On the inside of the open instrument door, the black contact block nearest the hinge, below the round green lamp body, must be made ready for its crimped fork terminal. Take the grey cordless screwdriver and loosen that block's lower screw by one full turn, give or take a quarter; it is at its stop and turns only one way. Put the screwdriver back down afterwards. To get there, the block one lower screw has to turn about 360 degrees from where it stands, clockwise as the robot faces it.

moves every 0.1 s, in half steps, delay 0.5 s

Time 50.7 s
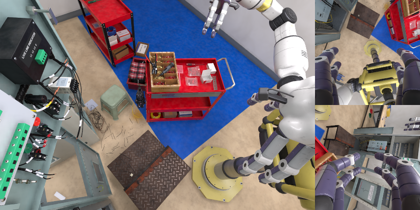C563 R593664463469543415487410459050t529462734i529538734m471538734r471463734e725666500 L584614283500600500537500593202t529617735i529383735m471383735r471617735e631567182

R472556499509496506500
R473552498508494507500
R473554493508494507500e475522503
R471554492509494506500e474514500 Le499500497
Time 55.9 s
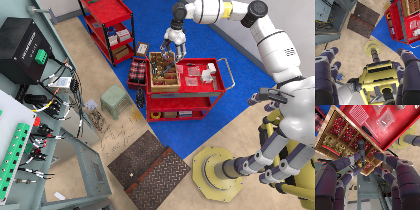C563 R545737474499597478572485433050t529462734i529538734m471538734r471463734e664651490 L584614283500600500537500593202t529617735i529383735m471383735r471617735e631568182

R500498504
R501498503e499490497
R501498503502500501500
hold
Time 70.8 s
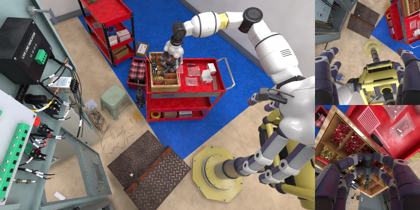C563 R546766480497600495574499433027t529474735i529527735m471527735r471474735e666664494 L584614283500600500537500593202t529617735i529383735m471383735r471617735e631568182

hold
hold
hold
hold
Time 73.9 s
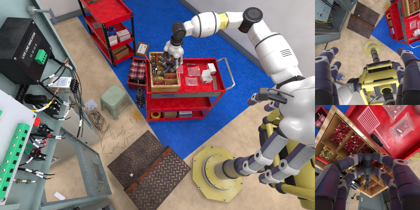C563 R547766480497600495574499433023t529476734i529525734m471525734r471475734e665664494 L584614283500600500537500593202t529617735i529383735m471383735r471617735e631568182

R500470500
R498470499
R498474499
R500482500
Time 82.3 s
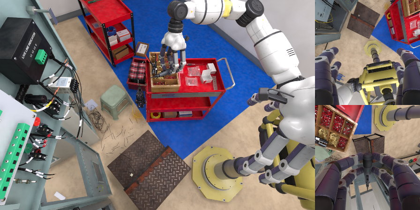C563 R536705419502592460554466423023t530476734i529525734m471525734r471475734e648644481 L584614283500600500537500593202t529617735i529383735m471383735r471617735e631568182

R477454408480512496500
R477456408482512497500
R475456408482512497500
R472458409481510499500
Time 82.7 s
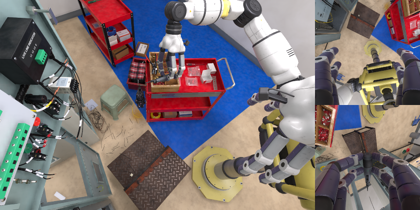C563 R531695398501586449545454423023t530476734i529525734m471525734r471475734e641641476 L584614283500600500537500593202t529617735i529383735m471383735r471617735e631568182

R472458409481510499500
R472458409482512497500e474494474
R471458406480512496500e475490472
R471460408481512499500e474496474
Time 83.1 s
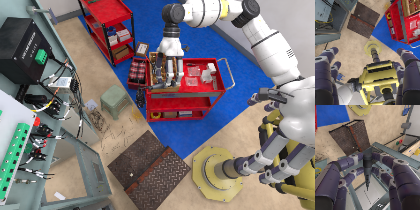C563 R526685377500579439536443426023t530476734i529525734m471525734r471475734e635638470 L584614283500600500537500593202t529617735i529383735m471383735r471617735e631568182

R468462409481512499500e472500473
R467462411482512497500
R466460408482512497500
R466462408481512499500
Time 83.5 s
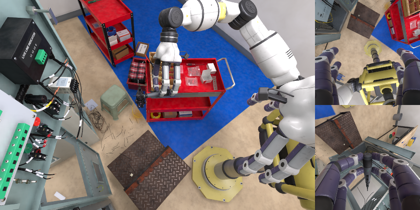C563 R520675356497572430528434431023t530476734i529525734m471525734r471475734e628636463 L584614284500600500537500593202t529617735i529383735m471383735r471617735e631568182

R463464409481512499500
R461464411483512500500
R459464410484512498500
R457462409484512498500
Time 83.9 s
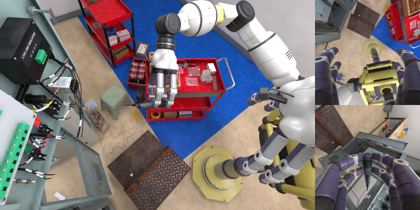C563 R514667338494564423522426436023t530476734i529525734m471525734r471475734e621634455 L584614283500600500537500593202t529617735i529383735m471383735r471617735e631568182

R456464413483512500500
R453466414483512500500
R448468416483512500500e467500443
R443470416485512500500
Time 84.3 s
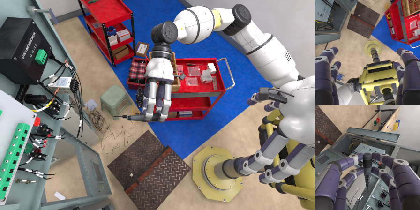C563 R505657315489554417513418445023t530476734i529525734m471525734r471475734e613634445 L584614284500600500537500593202t529617735i529383735m471383735r471617735e631568182

R438470419486512498500
R434472423489510500500
R432474433
R435482448497504503500
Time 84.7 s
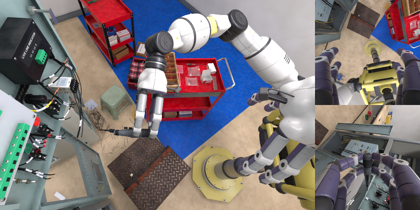C563 R495649295485545412506412454023t530476734i529525734m471525734r471475734e605634432 L584614284500600500537500593202t529617735i529383735m471383735r471617735e631568182

R439486460
R444490473
R455494484
R467498491
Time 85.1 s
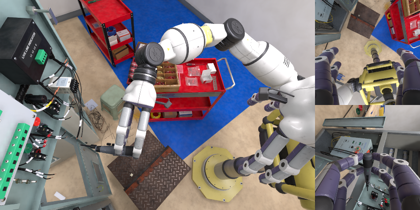C563 R482642277481538409501408461023t530476734i529525734m471525734r471475734e596634414 L584614283500600500537500593202t529617735i529383735m471383735r471617735e631568182

R478498495
R487498499
hold
R499500502499504502500
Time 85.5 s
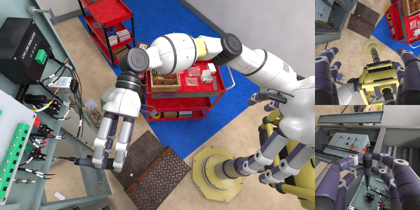C563 R469639268481537409501408462023t530476734i529525734m471525734r471475734e589637392 L584614283500600500537500593202t529617735i529383735m471383735r471617735e631568182

R499500502
hold
hold
hold
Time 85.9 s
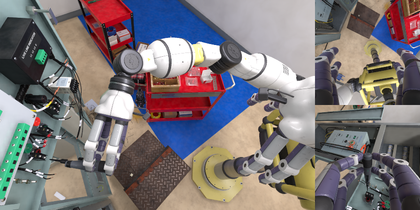C563 R464638266480537409502407462023t530476734i529525734m471525734r471475734e588639383 L584614283500600500537500593202t529617735i529383735m471383735r471617735e630568182

hold
hold
hold
hold
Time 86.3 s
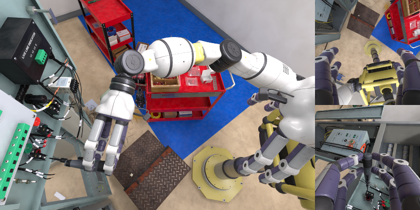C563 R464638266478536409501407463023t530476734i529525734m471525734r471475734e588638386 L584614284500600500537500593202t529617735i529383735m471383735r471617735e630568182

hold
hold
hold
hold
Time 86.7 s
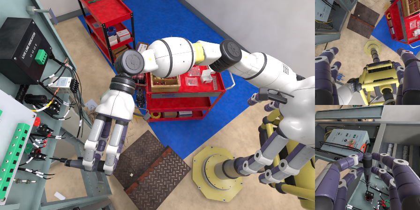C563 R464638266478536409502407463023t530476734i529525734m471525734r471475734e588638386 L584614283500600500537500593202t529617735i529383735m471383735r471617735e630568182

hold
hold
hold
hold
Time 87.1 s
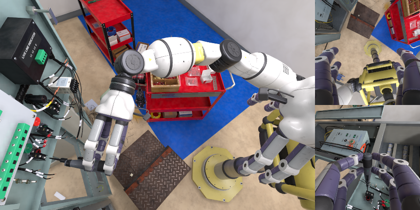C563 R464638266478536409502407463023t530476734i529525734m471525734r471475734e588638386 L584614283500600500537500593202t529617735i529383735m471383735r471617735e630568182

hold
hold
hold
hold
hold
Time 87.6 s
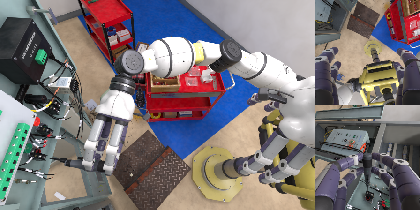C563 R464638266478536409502407463023t530476734i529525734m471525734r471475734e588638386 L584614283500600500537500593202t529617735i529383735m471383735r471617735e630568182

hold
hold
hold
hold
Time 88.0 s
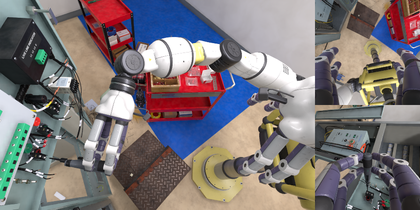C563 R464638266478536409502407463023t530476734i529525734m471525734r471475734e588638386 L584614283500600500537500593202t529617735i529383735m471383735r471617735e630568182

hold
hold
hold
hold
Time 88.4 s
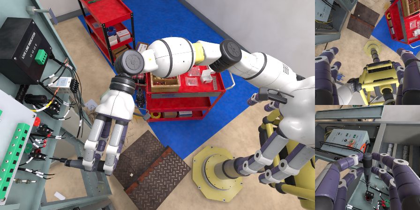C563 R464638266478536409502407463023t530476734i529525734m471525734r471475734e588638386 L584614283500600500537500593202t529617735i529383735m471383735r471617735e630568182

hold
hold
hold
hold
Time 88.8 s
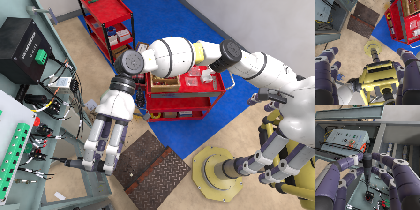C563 R464638266478536409502407463023t530476734i529525734m471525734r471475734e588638386 L584614283500600500537500593202t529617735i529383735m471383735r471617735e630568182

hold
hold
hold
hold
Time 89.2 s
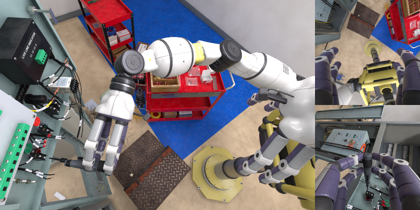C563 R464638266478536409502407463023t530476734i529525734m471525734r471475734e588638386 L584614283500600500537500593202t529617735i529383735m471383735r471617735e630568182

hold
hold
hold
hold
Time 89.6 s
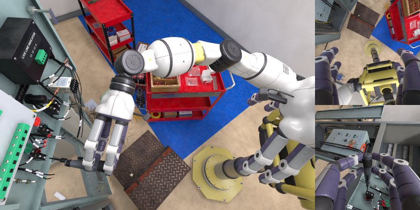C563 R464638266478536409502407463023t530476734i529525734m471525734r471475734e588638386 L584614283500600500537500593202t529617735i529383735m471383735r471617735e630568182

hold
hold
hold
hold
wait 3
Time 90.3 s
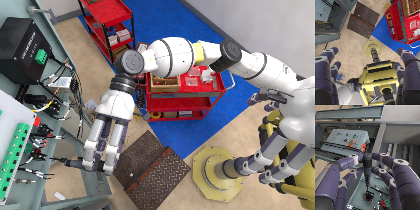C563 R464638266478536409502407463023t530476734i529525734m471525734r471475734e588638386 L584614283500600500537500593202t529617735i529383735m471383735r471617735e630568182

hold
hold
hold
hold
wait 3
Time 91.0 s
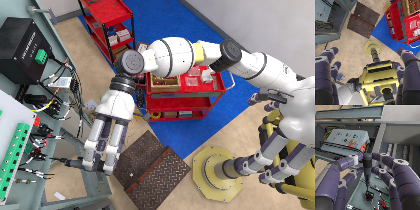C563 R464638266478536409502407463023t530476734i529525734m471525734r471475734e588638386 L584614283500600500537500593202t529617735i529383735m471383735r471617735e630568182

hold
hold
hold
hold
